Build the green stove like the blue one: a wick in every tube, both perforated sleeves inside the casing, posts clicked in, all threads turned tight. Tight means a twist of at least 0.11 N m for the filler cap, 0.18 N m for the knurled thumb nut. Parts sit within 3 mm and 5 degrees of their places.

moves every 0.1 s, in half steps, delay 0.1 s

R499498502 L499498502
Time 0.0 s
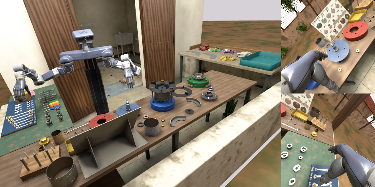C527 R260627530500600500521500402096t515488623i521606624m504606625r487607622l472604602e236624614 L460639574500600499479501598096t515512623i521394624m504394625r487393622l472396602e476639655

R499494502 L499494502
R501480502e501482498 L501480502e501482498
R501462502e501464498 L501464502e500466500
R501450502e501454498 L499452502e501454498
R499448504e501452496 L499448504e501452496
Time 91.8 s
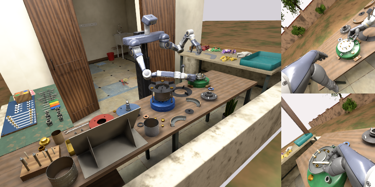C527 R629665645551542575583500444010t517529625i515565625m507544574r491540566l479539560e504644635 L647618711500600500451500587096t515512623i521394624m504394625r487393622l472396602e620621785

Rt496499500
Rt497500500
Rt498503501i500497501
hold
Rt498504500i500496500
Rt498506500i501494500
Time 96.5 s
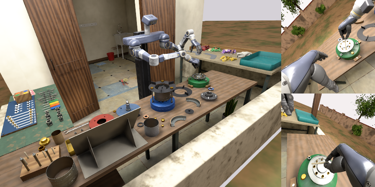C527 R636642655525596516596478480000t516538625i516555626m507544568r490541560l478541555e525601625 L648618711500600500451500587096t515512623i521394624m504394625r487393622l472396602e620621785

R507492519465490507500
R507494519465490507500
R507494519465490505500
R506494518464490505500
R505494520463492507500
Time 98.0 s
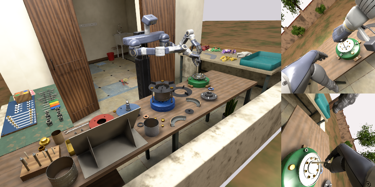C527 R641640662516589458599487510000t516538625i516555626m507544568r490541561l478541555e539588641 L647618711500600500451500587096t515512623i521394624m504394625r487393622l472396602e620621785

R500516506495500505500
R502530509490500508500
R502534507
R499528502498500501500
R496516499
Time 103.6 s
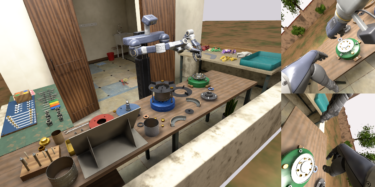C527 R642626663512588453599492510010t515529625i515564626m506544574r490540566l479539559e541581645 L647618711500600500451500587096t515512623i521394624m504394625r487393622l472396602e620621785

B502487500
B502480501
B503473501
B504466501
B504460501
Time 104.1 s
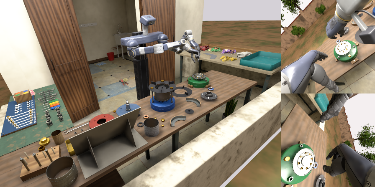C527 R633626656512588453599492511010t515529625i515564626m506544574r490540566l479539559e532581636 L638618703500600500451500587096t515512623i521394624m504394625r487393622l472396602e611621777

B505455501
B506450501
B507445501
B507440501
B507437501
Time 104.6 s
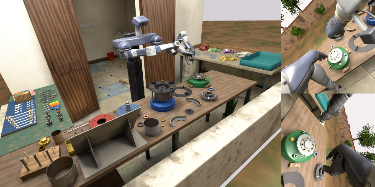C527 R612626638512588454599492511010t515529625i515564626m506544574r490540566l479539559e511581618 L617618685500600500451500587096t515512623i521394624m504394625r487393622l472396602e589621759

B507434501
B508432502
B508430502
B508428502
B508428501
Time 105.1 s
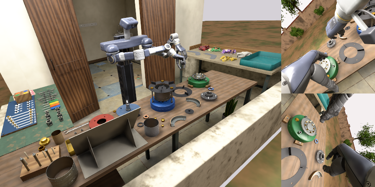C527 R584626614513588454599492512010t515529625i515564626m506544574r490540566l479539559e483581594 L589618661500600500450500587096t515512623i521394624m504394625r487393622l472396602e560621735

B509429501
B508430501
B508431502
B508433502
B507436502
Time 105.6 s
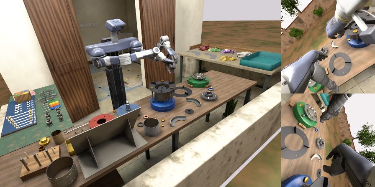C527 R555626589513588454599492512010t515529625i515564626m506544574r490540566l479539559e455582568 L560618636500600500450500586096t515512623i521394624m504394625r487393622l472396602e531621710

B506440501
B506444501
B506449501
B506454501
B505460501
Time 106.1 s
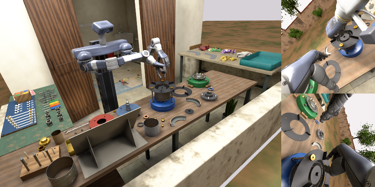C527 R533626569513588454599492513010t515529625i515564626m506544574r490540566l479539559e433582549 L538617617500600500449500586096t515512623i521394624m504394625r487393622l472396602e509621691

B504466501
B503472501
B503478500
B502485500
B501492500
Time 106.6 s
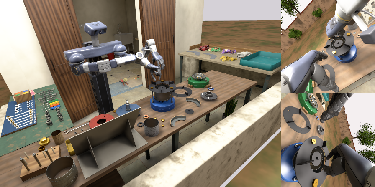C527 R523626560514588454599491513010t515529625i515564626m506544574r490540566l479539559e423582539 L527617608500600500449500586096t515512623i521394624m504394625r487393622l472396602e498621681

hold
hold
hold
R496498499
hold
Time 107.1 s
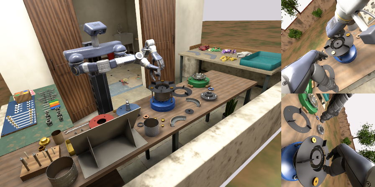C527 R523626560513588454599492513010t515529625i515564626m506544574r490540566l479539559e422582539 L527618608500600500449500586096t515512623i521394624m504394625r487393622l472396602e498621681

hold
hold
hold
R471502484502506499500
R443506464503510497500
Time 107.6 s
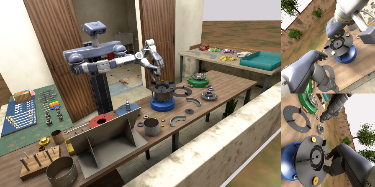C527 R521627559513588454599491511010t515529625i515564626m506544574r490540566l479539559e421581536 L527618608500600500449500586096t515512623i521394624m504394625r487393622l472396602e498621681

R423508448505514497500e451492435
R412512441507518498500e445490436
R408514440507520498500e436494435
R406514440505520497500e435498441
R406512440505520497500e430494446
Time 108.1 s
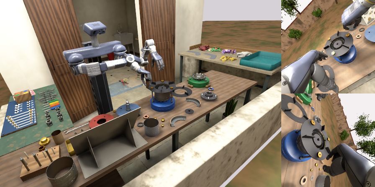C527 R498630543509590457599488495010t515529625i515564626m506544574r490540566l479539559e404580518 L527618607500600500449500586096t515512623i521394624m504394625r487393622l472396602e497621681

R406512440507520498500e425498449
R407514438507520498500e423502455
R407514438507520498500e420504460
R406512440506520500500e416502465
R408510440506520500500e415502471
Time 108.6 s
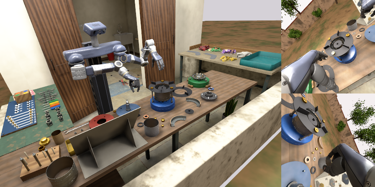C527 R473634526504592461596486476010t515529625i515564626m506544574r490540566l479539559e382580506 L527618607500600500449500586096t515512623i521394624m504394625r487393622l472396602e498621681

R408508440505520497500e407504475
R407508438505518497500e401504482
R407506438507518498500e397504489
R407504438507520498500e395504497
R406502440505520497500e395506505
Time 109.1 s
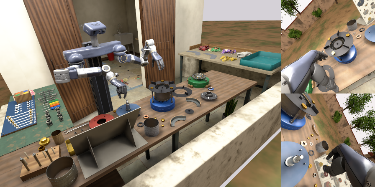C527 R448636509500594466590485458010t515529625i515564626m506544574r490540566l479539559e354581502 L527618607500600500449500586096t515512623i521394624m504394625r487393622l472396602e497621681

R406500440505520497500e394500515
R407498438507520498500e394500524
R407498438507518498500e396504532
R406498440505518497500e400502540
R406500440505520497500e410504544
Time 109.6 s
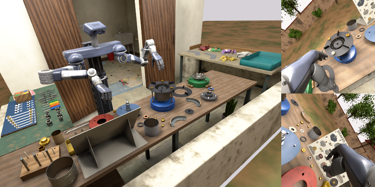C527 R423636493497596472580485442010t515529625i515564626m506544574r490540566l479539559e325581509 L527618607500600500449500586096t515512623i521394624m504394625r487393622l472396602e497621681

R409498438507520498500e415506548
R409498438507520498500e425504550
R407498438505520497500e437502551
R407498438505518495500e442504553
R407500438505518495500e449504551
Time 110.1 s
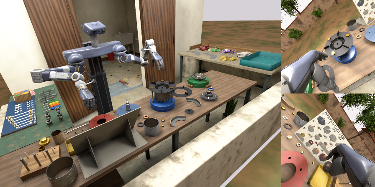C527 R398636476496598478568487428010t515529625i515564626m506544574r490540566l479539559e305583523 L527618607500600500449500586096t515512623i521394624m504394625r487393622l472396602e497621681

R407500438505520497500e461500544
R408504440505520497500e469504537
R408508440505520497500e475512531
R408514440507520498500e479514525
R408520440507518498500e485516519
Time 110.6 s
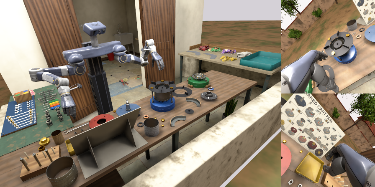C527 R373638459495599485553489416010t515529625i515564626m506544574r490540566l479539559e297585533 L527617607500600500449500586096t515512623i521394624m504394625r487393622l472396602e498621681

R410524441505518497500e488522513
R410528441505520497500e495524505
R412530443505520497500e498522501
R412530443505520497500e501526496
R412530443505520497500e503526490
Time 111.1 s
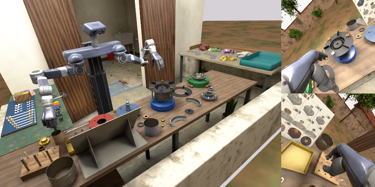C527 R349646443496600491536493407010t515529625i515564626m506544574r490540566l479539559e295591535 L527617607500600500449500586096t515512623i521394624m504394625r487393622l472396602e498621681

R412532441505518497500e510524484
R412532441505518497500e516526477
R412530443505520497500e519524474
R414530444505520497500e527526468
R415528444505518497500e533524461
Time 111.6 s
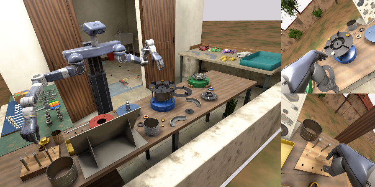C527 R326655427499600498519498402010t515529625i515564626m506544574r490540566l479539559e300598529 L527618607500600500449500586096t515512623i521394624m504394625r487393622l472396602e497621681

R429522454502516499500
R447516467502512499500
R470504482500508500500
R487502494
hold
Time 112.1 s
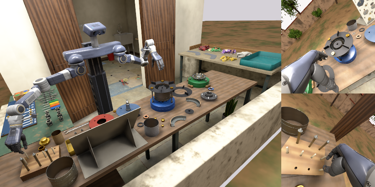C527 R314659419500600500510500400010t515529625i515564626m506544574r490540566l479539559e306602522 L527617607500600500449500586096t515512623i521394624m504394625r487393622l472396602e498621681

R499498502500500500500
hold
hold
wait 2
R501496502
R503496505
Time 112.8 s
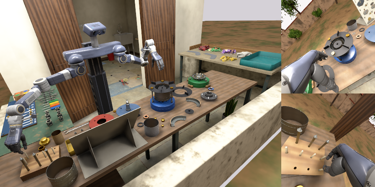C527 R314659419500600500510500400010t515529625i515564626m506544574r490540566l479539559e306602522 L527617607500600500449500586096t515512623i521394624m504394625r487393622l472396602e498622681

hold
hold
hold
R487508509
R475516516
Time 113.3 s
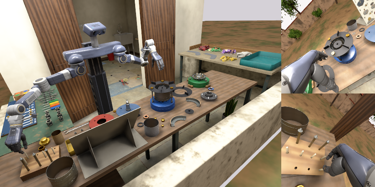C527 R314659419500600500510500401010t515529625i515564626m506544574r490540566l479539559e305602523 L527617607500600500449500586096t515512623i521394624m504394625r487393622l472396602e498621681

R477524517
R487528509
R495532505
R499530502
R499518502
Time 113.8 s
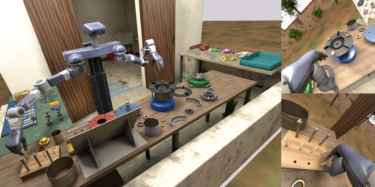C527 R310667422500600500510500401010t515529625i515564626m506544574r490540566l479539559e305607524 L527617607500600500449500586096t515512623i521394624m504394625r487393622l472396602e498621681

hold
R499498502
hold
hold
hold
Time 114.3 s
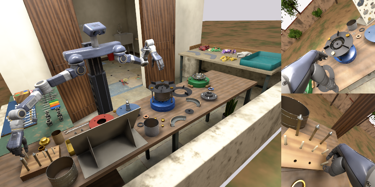C527 R310669421500600500510500400010t515529625i515564626m506544574r490540566l479539559e305608524 L527617607500600500449500586096t515512623i521394624m504394625r487393622l472396602e498622681

Rt500506500i500495500
hold
Rt500506500i500494500
Rt500506500i501494500
Rt500506500i501494500
Rt500506500i501494500
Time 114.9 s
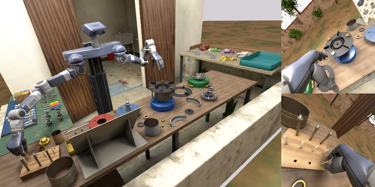C527 R310669421500600500510500400000t515537625i516556626m506544574r490540566l479539559e305608524 L527617607500600500449500586096t515512623i521394624m504394625r487393622l472396602e498621681

Rt500504498i500495498
Rt501507497i501493497m500500497r500500497l500500498
hold
Rm500500497r500500497l501500497
Rt501506498i501494498m500500497r500500497
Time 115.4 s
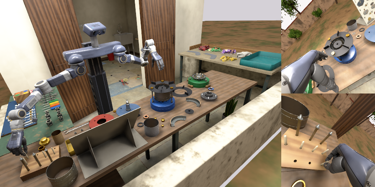C527 R310669421500600500510500400000t515538625i516555626m506544571r490540563l479539557e305608524 L527617607500600500449500586096t515512623i521394624m504394625r487393622l472396602e498622681

R499484504m500500497l500500498
R499462504
R499444502m500500497r500501498l500501498e492464500
R499438502e494462500
R499434502
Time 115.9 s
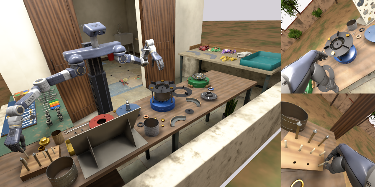C527 R310659422500600500510500401000t515538624i516555626m506544567r490541560l479540554e303602525 L527617607500600500449500586096t515512623i521394624m504394625r487393622l472396602e498622681

R499430502
R499436502
R501446502
R501462502
R499480502
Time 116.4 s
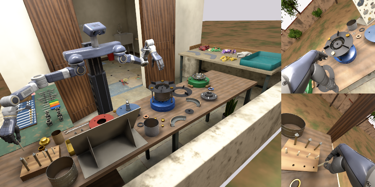C527 R310644422500600500510500400000t515538624i516555626m506544566r490541559l479540554e303595525 L527617607500600500449500586096t515512623i521394624m504394625r487393622l472396602e498622681

R499494502
hold
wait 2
B500501500
B501505500
B502511500
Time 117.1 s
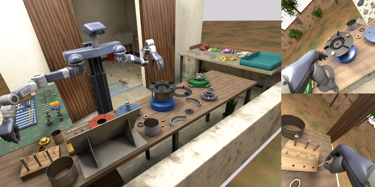C527 R310643422500600500510500400000t515538624i516555626m506544566r490541559l479540554e303594525 L527617607500600500449500586096t515512623i521394624m504394625r487393622l472396602e499621681

B503518500
B504524500
B506529500
B507534500
B507539500
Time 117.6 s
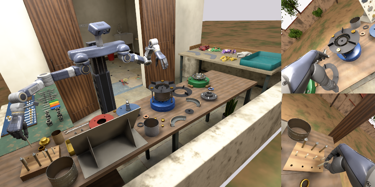C527 R323643428500600500510500400000t515538624i516555626m506544566r490541559l479540554e316594531 L540617613500600500449500586096t515512623i521394624m504394625r487393622l472396602e511622687

B508544499
B509549499
B510553500
B510557500
B511560500
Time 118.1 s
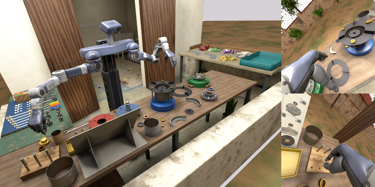C527 R348643440500600500510500400000t515538624i516555626m506544566r490541559l479540554e341594543 L565617625500600500449500586096t515512623i521394624m504394625r487393622l472396602e536622699

B512564500
B513566500
B513568499
B513570499
B513571500
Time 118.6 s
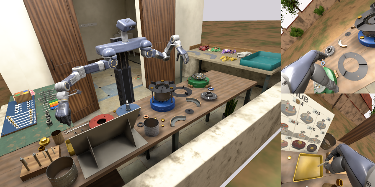C527 R381643455500600500510500400000t515538624i516555626m506544566r490541559l479540554e374594559 L598617640500600500449500586096t515512623i521394624m504394625r487393622l472396602e570621714

B513572500
B513572500
B514572499
B514571500
B513570500
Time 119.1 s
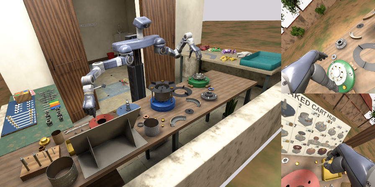C527 R417643472500600500509500400000t515538624i516555626m506544566r490541559l479540554e410594576 L635617657500600500449500586096t515512623i521394624m504394625r487393622l472396602e606621731

B512568500
B512566499
B512564499
B511561500
B510557500
